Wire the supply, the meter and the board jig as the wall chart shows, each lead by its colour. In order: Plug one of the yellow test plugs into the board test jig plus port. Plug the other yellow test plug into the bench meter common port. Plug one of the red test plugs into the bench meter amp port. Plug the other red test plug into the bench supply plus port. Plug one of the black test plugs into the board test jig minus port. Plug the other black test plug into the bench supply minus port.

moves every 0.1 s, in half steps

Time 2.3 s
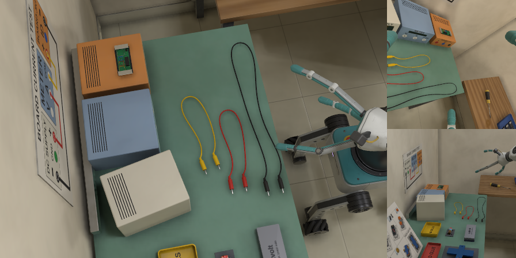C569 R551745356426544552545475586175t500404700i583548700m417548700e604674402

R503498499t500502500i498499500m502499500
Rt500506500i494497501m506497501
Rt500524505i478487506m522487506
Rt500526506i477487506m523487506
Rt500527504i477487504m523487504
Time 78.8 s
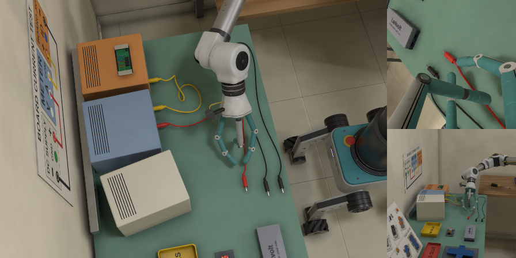C569 R525825352510573433489568572044t500553655i514508699m486508700e549763483

hold
hold
R506504489
R509510480
R512520466e492508476
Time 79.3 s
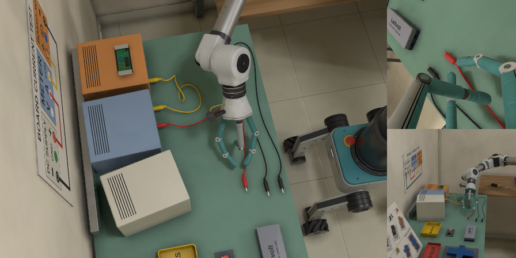C569 R525826350510573433489568572044t500553655i514508699m486508700e549763482

R514528461e490510469
R514532461
R514534467
R510530478
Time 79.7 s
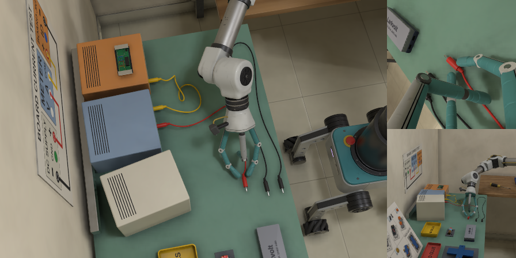C569 R527832344510573433489568572044t500553655i514508699m486508700e547764477

R507522488
R502512494
hold
hold
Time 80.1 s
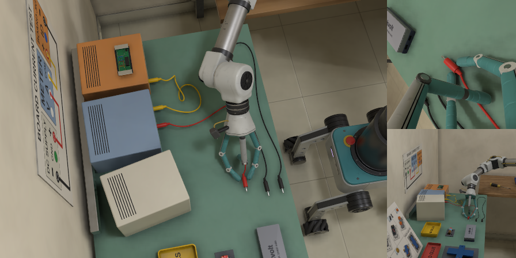C569 R528835343510573433489568572044t500553655i514508699m486508700e547766476

hold
Ri496498501m505497500
hold
Ri495497500m505497500
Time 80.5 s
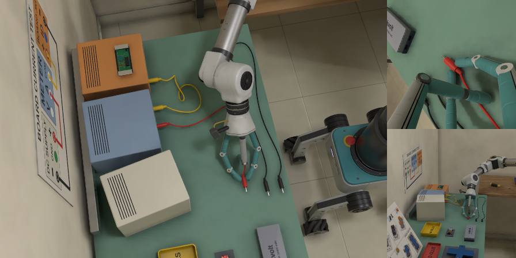C569 R527835343510573433489568572040t500553655i512506700m489506700e547766476

Ri493497499m506497499
Ri493497499m507498500
Ri492498498m508499499
Ri490498498m510499498
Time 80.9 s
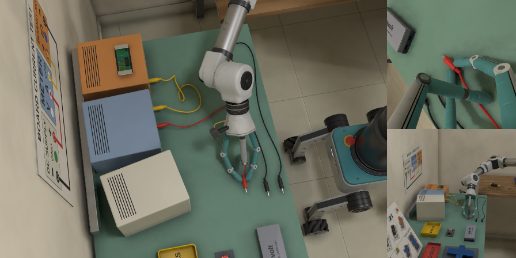C569 R528835343510573433489568572037t500553655i510504701m490504701e547766476

Ri488499496m513499496
Ri487500496m513500496
hold
hold
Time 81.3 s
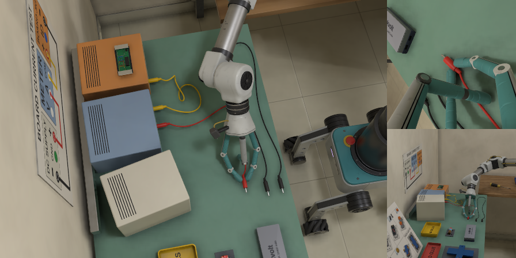C569 R527834343510573433489568572037t500553655i510505701m491504701e547766476

R504484499500504500500
R504468499500508500500
R503444499500518500500
R500432500500526500500
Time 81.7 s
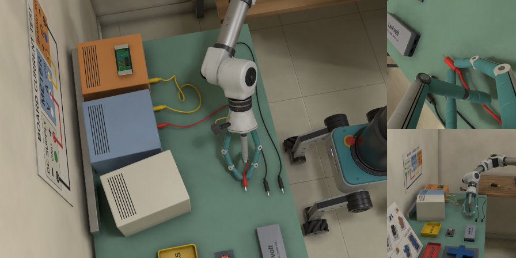C569 R527830343507573432492568573037t500553655i510506701m491505701e547763477

R494432504500536500500
R490446509500542500500e503416514
R483464513500546500500e505414510
R477480515500548500500
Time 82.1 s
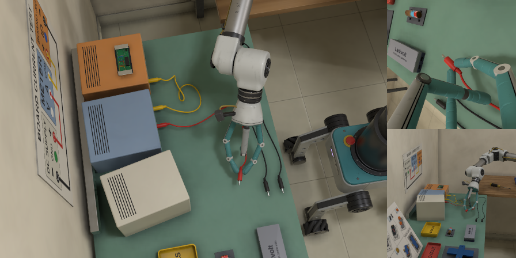C569 R524821345490573432511568572037t500553655i510506701m491505701e547749479

R476492515500550500500
R474498514500550500500
R474500514500550500500
R471500515500550500500
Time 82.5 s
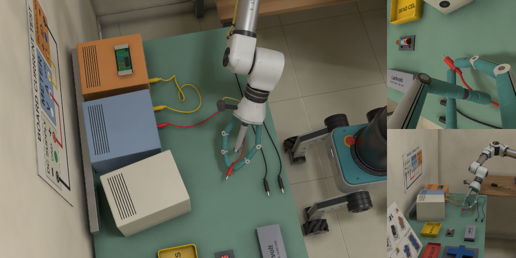C569 R518821348471573438530569566037t500553655i510506701m491505701e548737476

R471498515500552500500
R470496513500552500500
R470498513500552500500e491502467
R470498513500552500500e490500462
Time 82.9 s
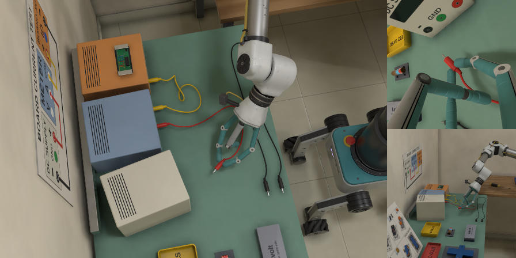C569 R511821351455573448548569554037t500553655i510506701m491505701e547735472

R470500513500550500500
R469502510499550502500
R466508507501546503500
R462514505501540503500
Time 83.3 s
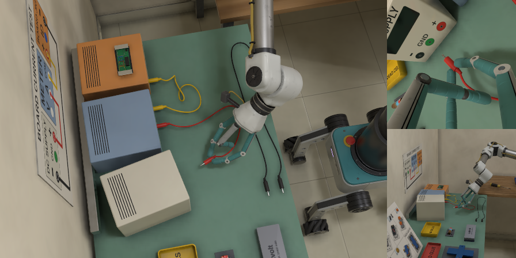C569 R505822354442572463561569539037t500553655i510506701m491505701e545736465

R463520502500534500500
R463522502500528500500
R468522499500522500500
R475518497501514503500
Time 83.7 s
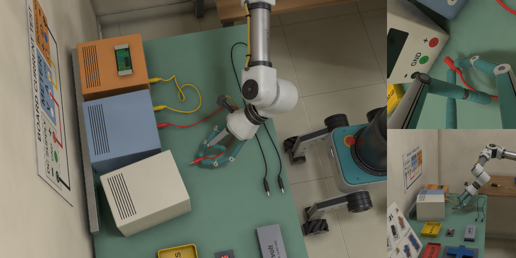C569 R498826355437572472566569529037t500553655i510506701m491505701e543739459

R486510497501508503500
hold
R500502500500502500500
hold
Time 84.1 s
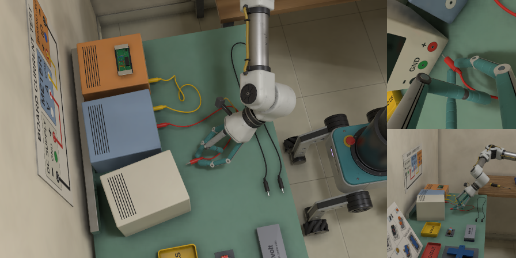C569 R497827355436572474567569528037t500553655i510506701m491505701e543741457

hold
hold
R496498494e500494500
R486498491
R479498486500498500500
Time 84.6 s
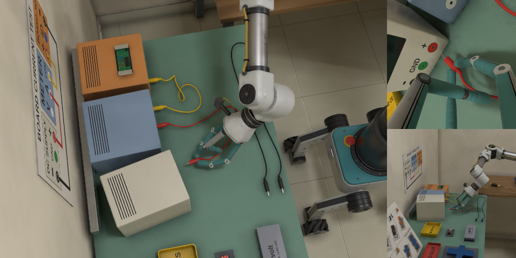C569 R496827355436572474567569527037t500553655i510506701m491505701e543740456

R478498486
R478496486
R477496487
R477496487
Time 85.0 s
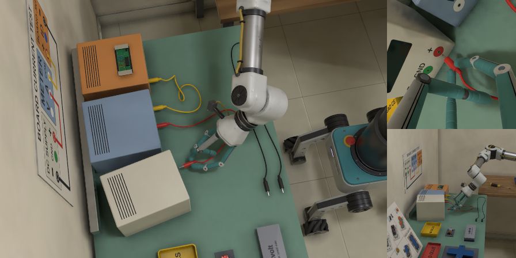C569 R491827353436572473567569528037t500553655i510506701m491505701e543741454

R477498487
R479498488
R481498489
R486496493
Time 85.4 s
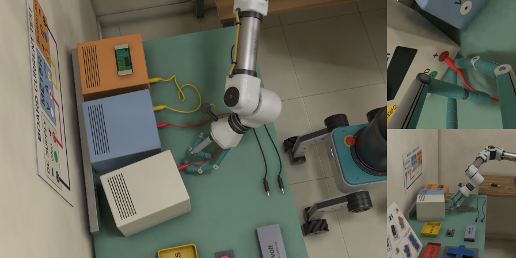C569 R488827351436572473567569528038t500553655i510507701m491507701e542742453

hold
R494496498499500502500
hold
hold
hold
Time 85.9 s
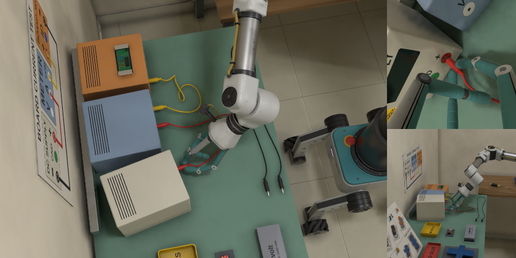C569 R487827350436572473567569528039t500553655i509509701m491508702e542742453

R498498499i504502500m495503500
Ri505503500m495503499
Ri506503500
Ri502501500m497502500
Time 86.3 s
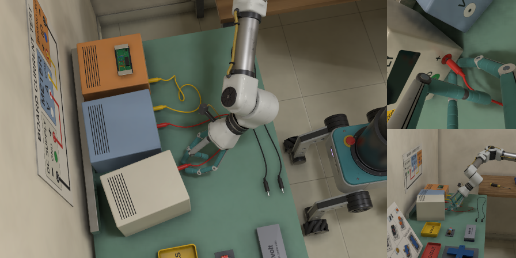C569 R486827350436572473566569528045t500553655i513511701m487510701e542742453

Ri500499499m498500499
Ri500498499m499499499
Rm500498499
hold
Rm500499500
Ri500499499
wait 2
R504498499501500496500i501500500
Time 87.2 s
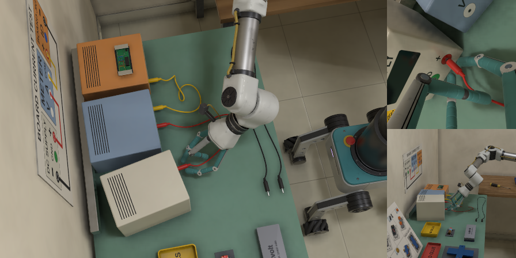C569 R487827351436572473566569528046t500553655i515509699m485509700e542742453

R506500500503502492500
R508500501503502491500
R511502500506502489500
R513502500507502488500
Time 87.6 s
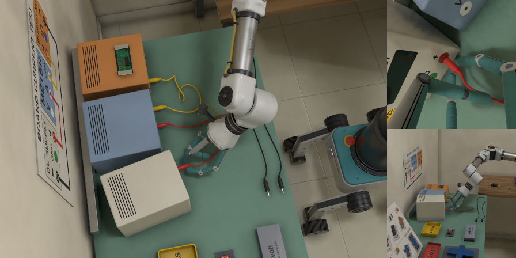C569 R487827351439575475569566528046t500553655i515509699m485509700e542742452

R512502502507502488500
R510502502504502489500
R508502501503502491500
R506500500
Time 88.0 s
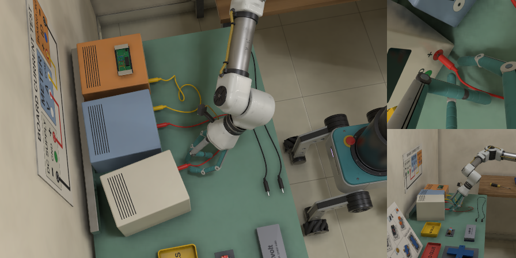C569 R489829352444580478574561529046t500553655i515509699m485509700e542742451

hold
hold
hold
hold
Ri489494499m511493498
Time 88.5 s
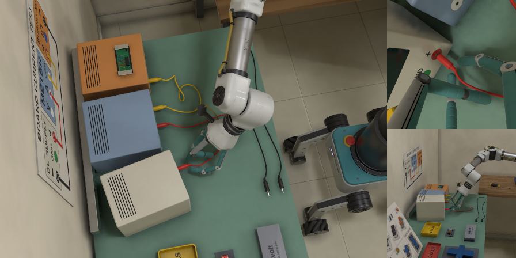C569 R490829352445581479575559529045t500553655i515508699m486508700e542742451

hold
Ri490495499m509495499
Ri491495498m508496498
Ri487493496m513494497
Ri485493494m514494495
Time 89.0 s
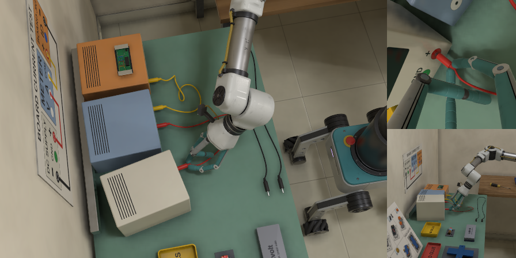C569 R490829352445581479575559529033t500553655i508503700m493502700e542742451

Ri483493492m517495494
Ri482495493m519496493
Ri481496493m520497493
hold
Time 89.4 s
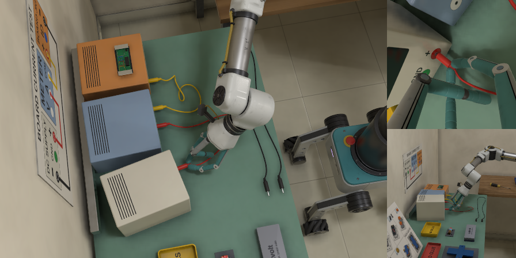C569 R490829352445581479575559529032t500553655i507502699m493502700e542742451

hold
R495494496
R489492494e500496494
R486492493
R484492492
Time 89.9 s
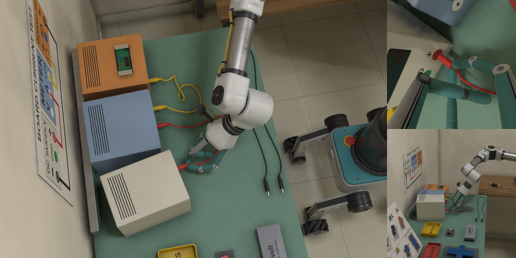C569 R489828352445581479575559530033t500553655i507504699m494505700e542741451

R482492491
R480494491
R478494490m504492496
R476496489i484491494m504490496
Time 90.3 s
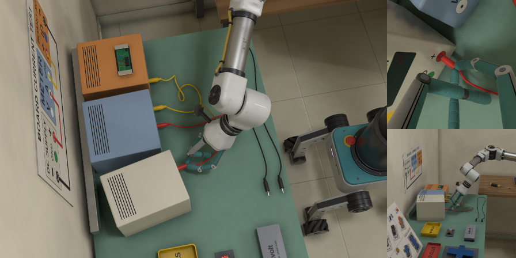C569 R488827351446581479576558530037t500553655i506509700m494509700e542741450

Ri486489494m506488496
Ri487490495m507488497
R484498490m507488497
hold
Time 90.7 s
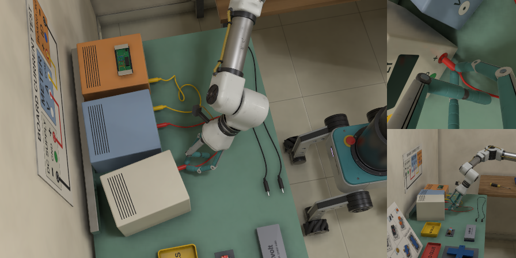C569 R487827351446582479576558530039t500553655i505511699m491510700e542741449

hold
R485498495
R485496495
hold
R487498495
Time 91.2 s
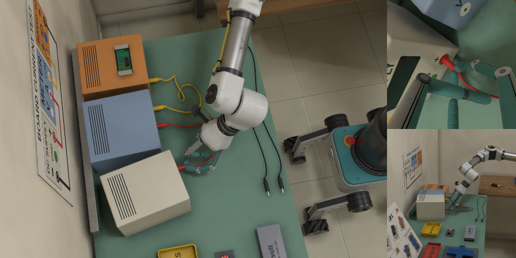C569 R487827351446582479576558530039t500553655i504510699m491509700e542741449

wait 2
R496502499
R506506500
R514508503
R516508504
